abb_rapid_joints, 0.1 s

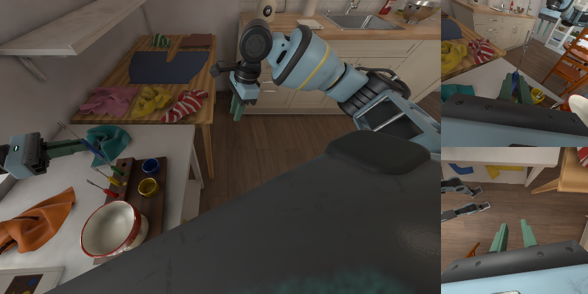R joints 97 50 -61 108 88 -100 -25, 487 -242 204, 2 14 -99, 98 -18 0, 28. L joints -40 140 21 82 38 61 51, 566 221 201, 13 -94 -31, -99 -14 2, 12. Torso joints 430. Base. Head -26 54. Camera 167 -32 540, 52 -25 -81, -43 -90 0
T_ROB_R: MoveAbsJ [96.7,50.1,-61.3,107.6,87.6,-100.2,-25.2], vmax, fine, tool0;
T_ROB_R: g_MoveTo 27.7;
T_ROB_L: MoveAbsJ [-40.1,140.2,21.3,82.5,38.0,60.9,50.9], vmax, fine, tool0;
T_ROB_L: g_MoveTo 12.2;
Set_torso [430.5];
Set_base [0.0,0.0,0.0];
Set_head [-25.7,54.4];

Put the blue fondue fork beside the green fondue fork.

T_ROB_R: MoveAbsJ [96.7,50.2,-61.3,107.6,87.6,-100.2,-25.2], vmax, fine, tool0;
T_ROB_L: MoveAbsJ [-40.5,140.4,21.6,82.3,38.1,60.7,50.8], vmax, fine, tool0;
T_ROB_L: g_MoveTo 8.8;
Set_head [-25.6,54.3];
